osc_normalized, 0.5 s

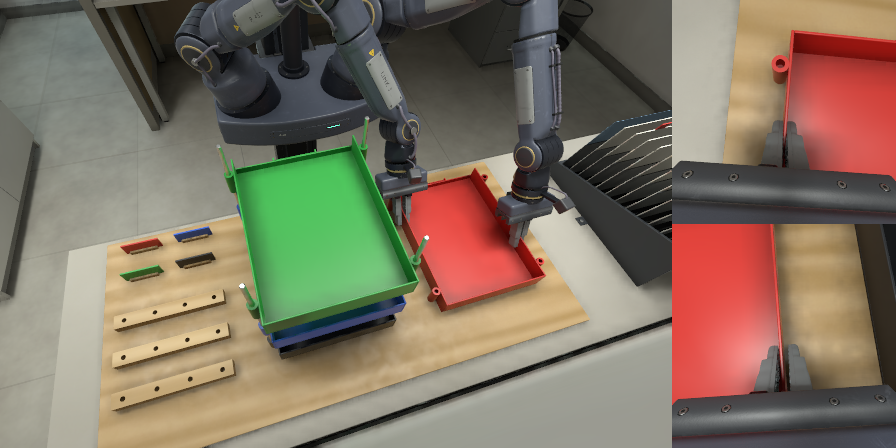R 470 153 35, 50 0 -87, 1 -100 0, 10. L 600 393 35, 42 0 -91, 1 -100 0, 3. Base. Camera 861 -147 749, -50 17 -85, 28 96 3

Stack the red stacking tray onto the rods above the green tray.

[0.004, -0.001, 0.110, 0.000, 0.000, 0.000, 1.00, 0.003, -0.002, 0.104, 0.000, 0.000, 0.000, 1.00, 0.000, 0.000, 0.000]
